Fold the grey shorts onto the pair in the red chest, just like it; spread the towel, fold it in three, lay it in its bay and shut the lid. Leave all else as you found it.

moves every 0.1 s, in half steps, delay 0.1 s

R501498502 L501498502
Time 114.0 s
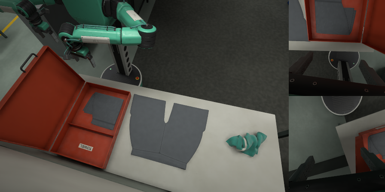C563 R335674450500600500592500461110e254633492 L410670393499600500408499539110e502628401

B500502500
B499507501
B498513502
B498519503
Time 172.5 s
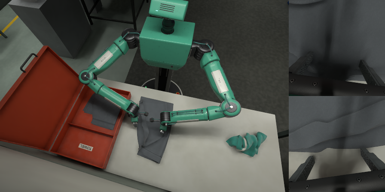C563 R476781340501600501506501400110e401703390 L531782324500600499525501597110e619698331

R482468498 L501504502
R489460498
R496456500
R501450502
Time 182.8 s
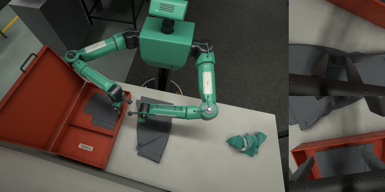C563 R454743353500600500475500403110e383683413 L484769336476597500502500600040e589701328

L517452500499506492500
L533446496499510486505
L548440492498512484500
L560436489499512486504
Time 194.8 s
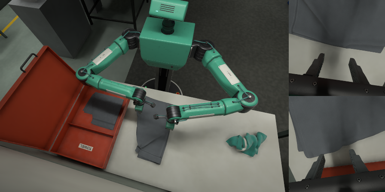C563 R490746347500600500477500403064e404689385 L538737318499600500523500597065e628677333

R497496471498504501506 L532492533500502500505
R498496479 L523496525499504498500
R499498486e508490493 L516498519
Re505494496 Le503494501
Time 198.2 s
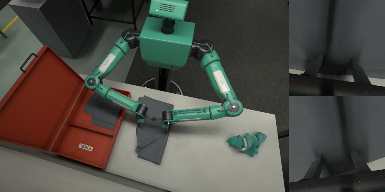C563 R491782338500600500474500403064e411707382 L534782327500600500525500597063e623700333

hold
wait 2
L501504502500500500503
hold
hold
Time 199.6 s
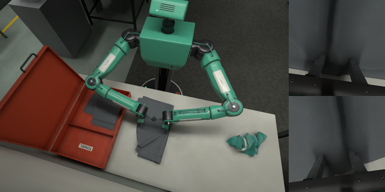C563 R491782338500600500474500403055e412707382 L534782327499600500525500597045e623700333

R499508503500500500496
hold
R500508504500500500490 L501504502502500499490
hold
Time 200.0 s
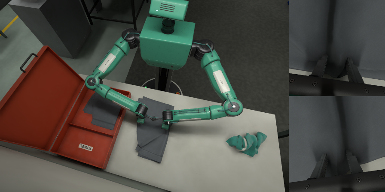C563 R491782338500600500474500403035e411707382 L534782327499600500525500597035e623700333

R499508503500500500497 L501504502500500500497
hold
hold
R499508503502500499490 L501506502502500499490
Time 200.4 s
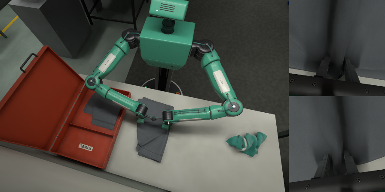C563 R491782338500600500474500403033e411707382 L534782327499600500525500597032e623700333

hold
R499508503501500502497
hold
R500508504500500500490 L503506503500500500490
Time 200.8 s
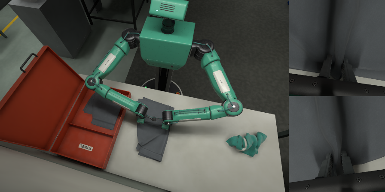C563 R491782338500600500474500403022e412707382 L534782327499600500525500597023e623700333

L501506504499500498490
L501506502499500498496
hold
R500508504503500501496
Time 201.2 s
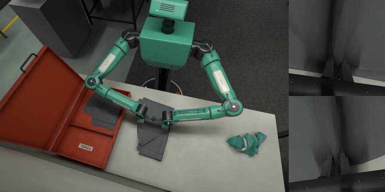C563 R491782338500600500474500403015e411707382 L534782327500600500525500597014e623700332

hold
R500508504500500500490 L503506501500500500493
L503506503500500500493e497498499
R500508504502500499494 L503506503502500499494
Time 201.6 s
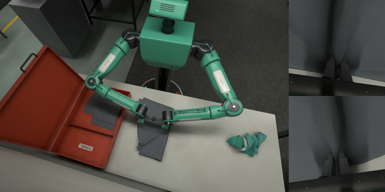C563 R491782338500600499474499403012e411707382 L534782327499600500525501597012e623700332

R500508504502500499494 L503506501502500499494
R500508504500500500494 L503508501499500498495
L503508501499500498495
L503508503502500499495
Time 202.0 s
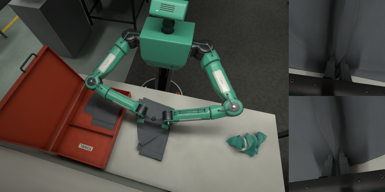C563 R491782338500600499474499403012e411707382 L534782327499600500525501597010e623699332

hold
R500508504503500501500
hold
hold
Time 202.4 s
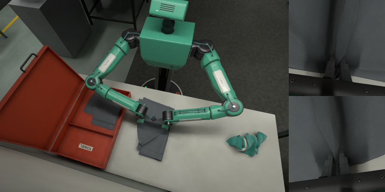C563 R491782338500600500474500403012e411707382 L534782327499600500525500597010e623700332

R500500504 L503500501
R500490504 L503490501
R501476502 L503478503
R501462502e498474494 L501464504
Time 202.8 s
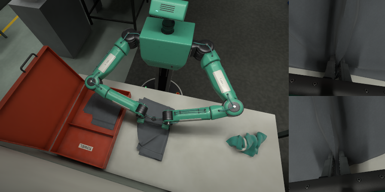C563 R491780338500600500474500403012e411706382 L534779327500600501525500597009e624698332

R501452504 L501452504
R501446504 L501446502
R499444503 L501444502
R498442501 L500442500
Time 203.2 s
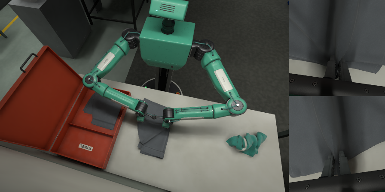C563 R491770338500600500474500403012e410701381 L534770327499600501525500597008e625695332

R500442500 L501442502e501466497
R500444500 L501442502
R499442503 L500442500497500499500
R499442503498500501500 L501444502
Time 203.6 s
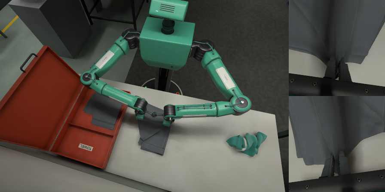C563 R491757338500600500474500403012e409695381 L535757327499600500525500597008e626687332

R500444500496500501500 L501444502496500501500
R500444500496500501500 L500444500494500502500
R500444500494500502500 L500442500494500502500
R500442500494500502500 L500442500496500500500
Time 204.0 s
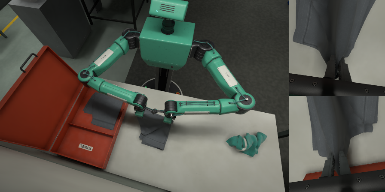C563 R491743338499600497474497403012e408687381 L535743326498600497525504597008e628680332

R500442500494500502500 L500442500494500500500
R500442500494500502500 L500444500494500502500e499468503
R500442500494500502500 L500442500494500502500
R501442502494500502500 L500442500494500500500
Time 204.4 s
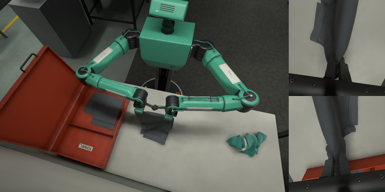C563 R491731337497600493474492404012e408680381 L534731326497600493525508596008e629673333

R500444500494500500500 L500444500494500500500
R498444501494500500500 L498442501494500502500
R498442501494500502500 L500442500494500502500
R500442500494500502500e504464500 L500442500494500500500
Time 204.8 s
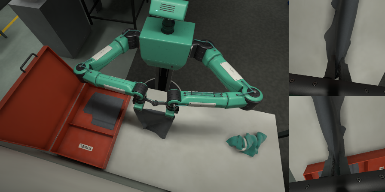C563 R491719337497599488474488404011e408674381 L534718326497599488525512596008e629668334

R500442500494500502500 L500444500492500501500
R500442500494500502500 L500444500493500503500
R500442500494500502500 L500442500494500502500e501466508
R500442500494500502500 L500442500494500500500e498466507
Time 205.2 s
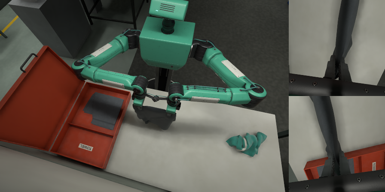C563 R491708337496599484475484405011e409668381 L534708325495599484525517595008e629663335

R498450501494500502500 L499450503494500500500
R499458503 L499458503496500501500
R499470503498500501500 L500468500496500501500
R500478500 L500478500
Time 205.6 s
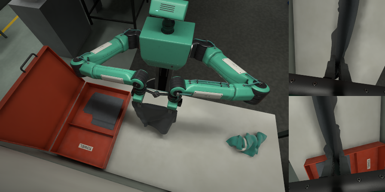C563 R491697336494598481475480405011e410661382 L534697325495598480525520595008e629656336

R500488500498500501500 L501488502
hold
hold
hold
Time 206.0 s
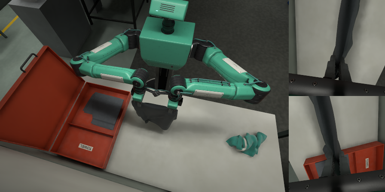C563 R491696336494598481475480405011e410660382 L534696325495598480525521595008e629656337

hold
B500499495
B500497484
B500494469
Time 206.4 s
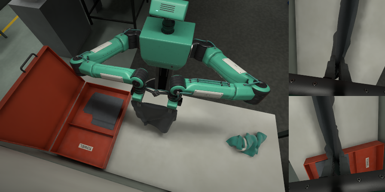C563 R488696337493598481473480406011e408660385 L532696325494598480527521594008e626656335

R495498504499500498500 B499491455
B499489443
B499487435
R500496504 B499487431
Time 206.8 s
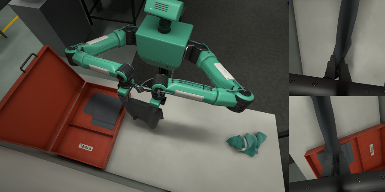C563 R467696347492598482460480411011e397661402 L509696329491598481540520590008e608656327

B499487432
B499488436
B499489444
B499491455
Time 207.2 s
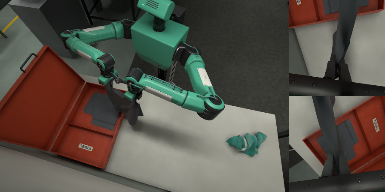C563 R439696367488598484441480422011e381660440 L475696341488598484558521579008e568656316

B499494468
B500497484
hold
R506498498
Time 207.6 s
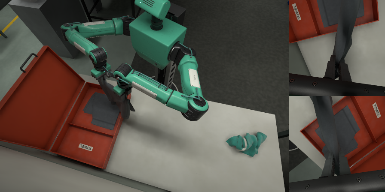C563 R432696374487598484437480425011e378660450 L466696345487598484563521575008e557656315

hold
hold
hold
hold
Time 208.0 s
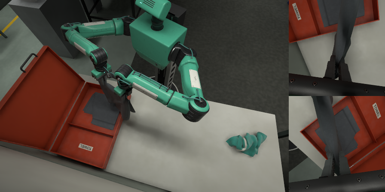C563 R432696374487598485437480425011e378660450 L467696345487598484563521575008e557656315

R500498500 L501498502
R492498495500498500500 L493498498500498500500
R481498490500496500500 L485498495500496500500
R470498484500492500500 L476498492500492500500
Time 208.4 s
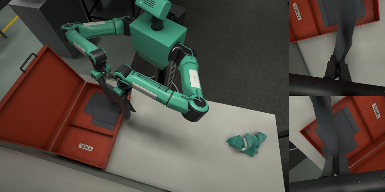C563 R431696373487598485438480424011e378661450 L466696344487598484562520576008e557656315

R459498477499490498500 L467496492497490499500
R450498472497486499500 L459496488497488499500
R444498466497484499500 L452496487497486499500
R441498465498484501500 L451496485498484501500
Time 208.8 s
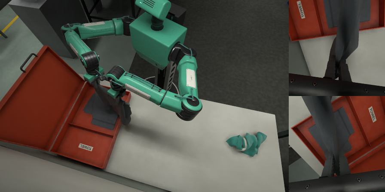C563 R421696367490598483445480419011e377663451 L458696341490598483555520581008e550655316

R443498464498484501500 L455496483498484501500
R448498467497484499500 L457498484497486499500
R449498468497484499500 L458498486497486499500e456490515
R449498468498484501500 L460496486498484501500
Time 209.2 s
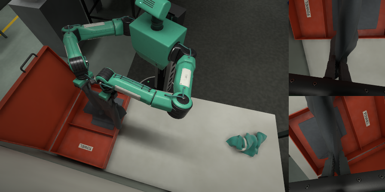C563 R408696358493598481455480413011e377665452 L447696337493598481546520586008e540654318

R453496469500486500500 L462494485498484501500
R458498469500490500500 L464500484500488500500
R459504471498492501500 L464504486501492502500
R459508473499492503500 L464508486499492503500
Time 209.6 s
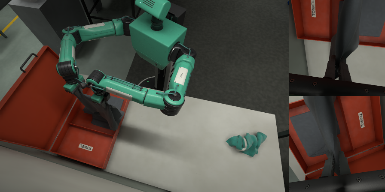C563 R396696350495598480464479409011e378667449 L437696333495598480536520591008e530654322

R461512472501492502500 L467510487499492503500
R462516474501494502500 L470514488499494503500
R464518473499494503500 L469520486500494504500
R466520474499492503500 L470522488501492504500
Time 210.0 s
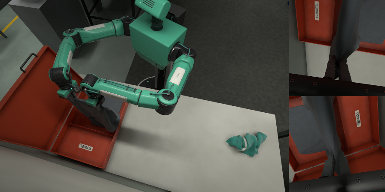C563 R388700345495598480468480407011e379668446 L431700330495598479532521592008e525655323

R470524477499492503500 L474522489501492502500
R475522480499494503500 L479520491499494503500
R479518485501496502500 L484518493499496503500
R486512491501496502500 L489512494501496502500
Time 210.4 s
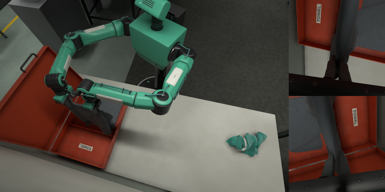C563 R381706339495598480474479406011e381671442 L424706327495598480527521594008e519659325

R493508494 L492508497
L498502501498498501500
hold
R503496501 L503496501
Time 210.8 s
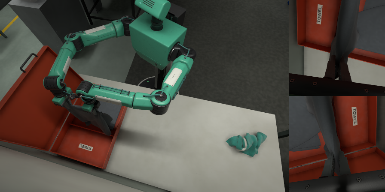C563 R379707338495598480475479405011e381672441 L423707327495598479525521594008e518660325

Le499496503
R503498501
hold
hold
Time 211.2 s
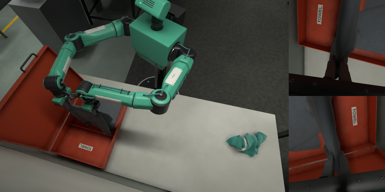C563 R379707338495598480475479405011e381672441 L423707326495598479525521594008e518659325

hold
hold
R505496502 L505496502
hold
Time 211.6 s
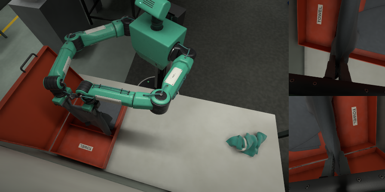C563 R379707338495598480475479405011e381672441 L423707326495598479525521594008e518659325

hold
hold
hold
hold
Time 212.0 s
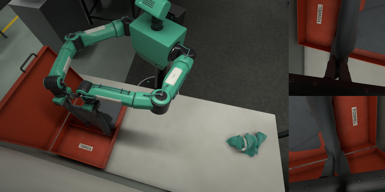C563 R380707338495598480475479405011e381672441 L423707327495598479525521594008e518659325

hold
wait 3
R500502496 L500500496
R499506492 L498506490
R499512486498500501500 L499512486
